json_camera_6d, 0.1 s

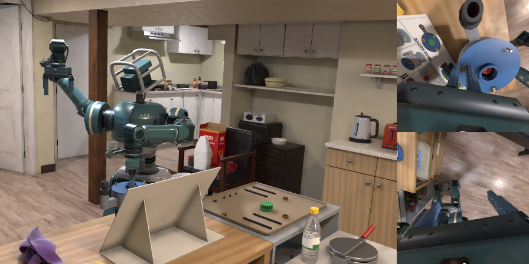R -635 -176 1810, -5 98 18, -98 -9 19, 110. L -244 207 1457, -6 98 18, -14 -18 97, 17. Base. Camera 652, 5 -98 -18
{"right": {"position": [-0.635, -0.176, 1.810], "rotation": [-0.199, 0.167, -0.966, -0.979, -0.085, 0.187], "gripper": 0.110}, "left": {"position": [-0.244, 0.207, 1.457], "rotation": [-0.989, -0.038, -0.144, -0.135, -0.182, 0.974], "gripper": 0.017}, "base": [0.000, 0.000, 0.000]}

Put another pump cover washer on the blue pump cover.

{"right": {"position": [-0.636, -0.176, 1.810], "rotation": [-0.199, 0.167, -0.966, -0.979, -0.085, 0.187], "gripper": 0.110}, "left": {"position": [-0.244, 0.212, 1.458], "rotation": [-0.989, -0.037, -0.144, -0.135, -0.182, 0.974], "gripper": 0.011}, "base": [0.000, 0.000, 0.000]}
